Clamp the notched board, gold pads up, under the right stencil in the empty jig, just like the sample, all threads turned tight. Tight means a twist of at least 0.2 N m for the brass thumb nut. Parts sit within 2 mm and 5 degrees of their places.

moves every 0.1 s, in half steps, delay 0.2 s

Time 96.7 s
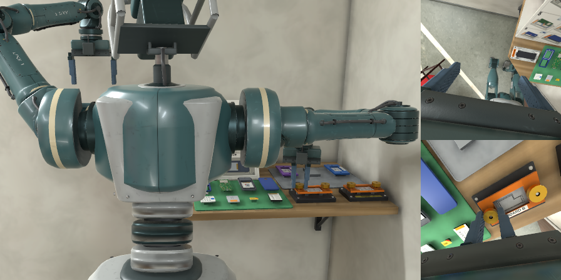C514 R571609535500600500595500470025e610545471 L411532550500600499600500505110e370492489

R498500500500606500500
R498500500502606500500
R498500500502606500500
R498500500502606502500
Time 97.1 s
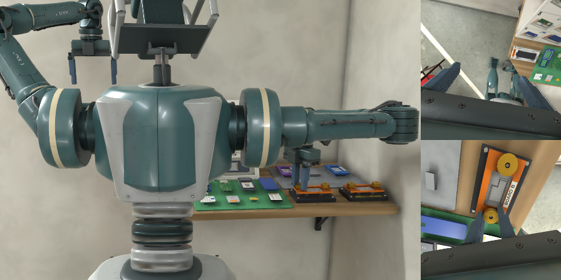C514 R571609535500600500555500416025e610545471 L411532550500600499600500505110e370492489

R498500500500606502500
R498500502500606502500
R498500502500606500500
R498500502502608500500
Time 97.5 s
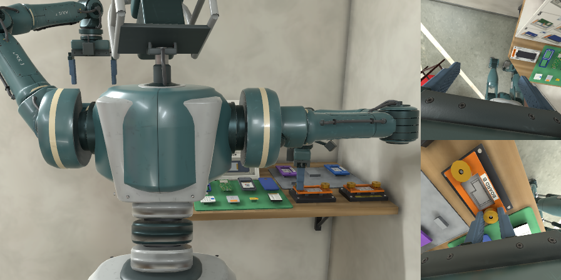C514 R571609535500600500480500402025e610545471 L411532550500600499600500505110e370492489

R498500502502606500500
R498500502502606502500
R498500502502606502500
R498500502500606500500
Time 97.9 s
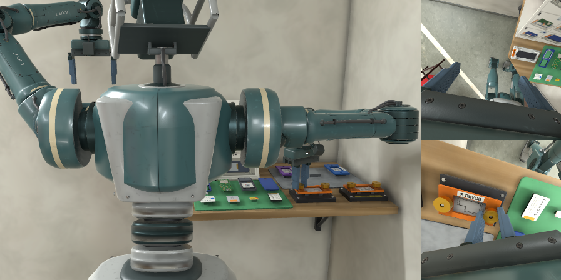C514 R571609535501600500412500453025e610545471 L411532550500600499600500505110e370492489

R498500502500608500500
R498500502502602500500
R498500502502578500500
R500500502500554502500
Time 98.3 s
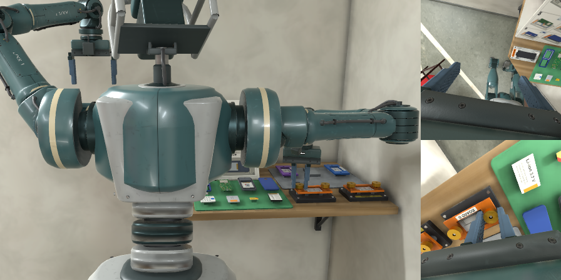C514 R571609535500600500402500520025e610545471 L411532550500600499600500505110e370492489

R498500502500542502500
R500500502502538500500
R500500502502538500500
R500500502500538500500
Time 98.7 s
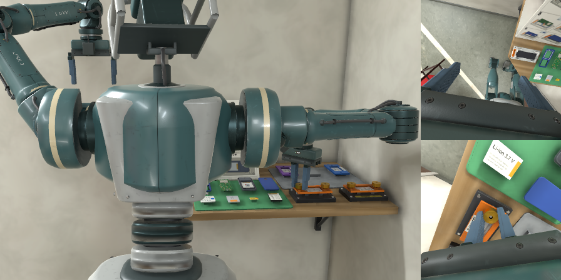C514 R571609535500600500428500570025e610545471 L411532550500600499600500505110e370492489

R500500502500538500500
R500500502502538500500
R500500502502540500500
R500500502500540500500
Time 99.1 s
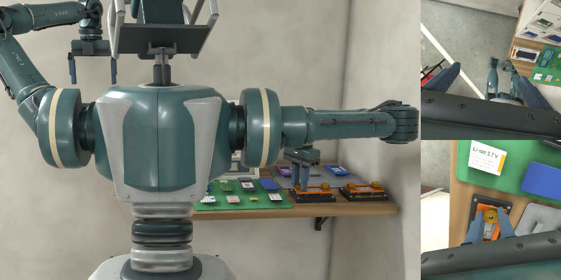C514 R571609535500600500447500585025e610545471 L411532550500600499600500505110e370492489

R500500502500538500500
R500500502500538500500
R500500502500540502500
R500500502502538502500
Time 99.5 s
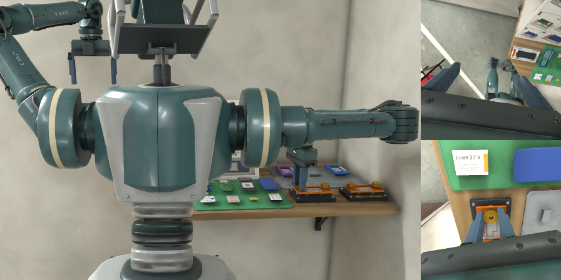C514 R571609535501600500477500597025e610545471 L411532550500600499600500505110e370492489

R500500502502530500500
R500500500500486500500
R500500500498476500500
hold
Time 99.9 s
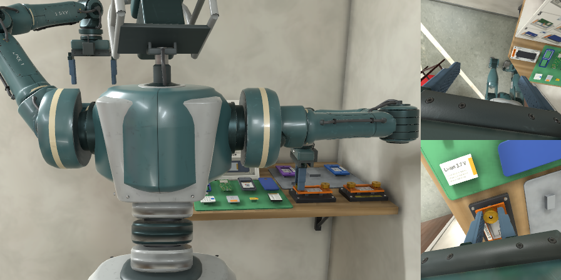C514 R571609535500600500500500600026e610544471 L411532550500600499600500505110e370492489

hold
hold
R500500500500506500500
R500500500500512500500
hold
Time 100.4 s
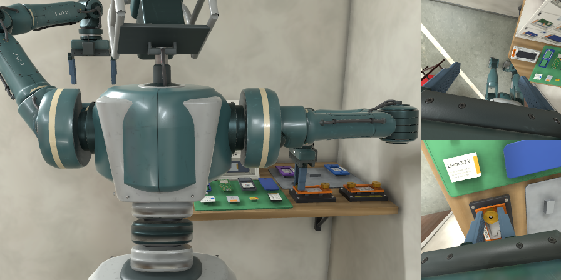C514 R571609535500600500491500600025e610545471 L411532550500600499600500505110e370492489

hold
R500500500500504500512
hold
hold
